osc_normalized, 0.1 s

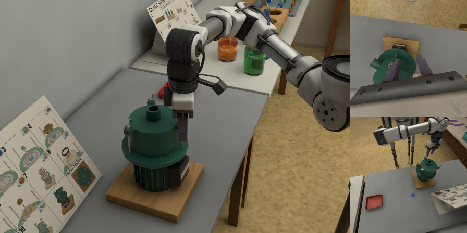R 583 184 271, 0 0 -100, -35 94 0, 44. Base. Camera 296 898 845, 33 -75 -57, -92 -39 -1

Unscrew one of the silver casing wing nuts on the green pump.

[-0.015, -0.052, -0.003, 0.000, 0.000, 0.000, 0.21, 0.000, 0.000, 0.000]
